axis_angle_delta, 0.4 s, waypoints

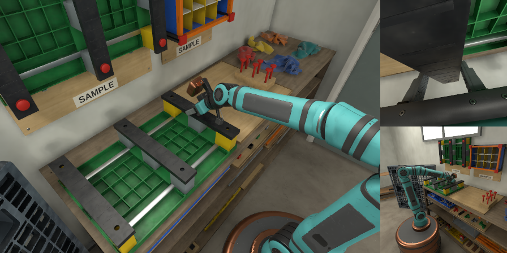R 664 -37 121, 71 8 -70, -11 99 0, 59. Camera 88 510 788, 53 -48 -70, -67 -74 1

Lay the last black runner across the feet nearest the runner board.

position: 0.0 0.0 -0.1; gripper: 6.9
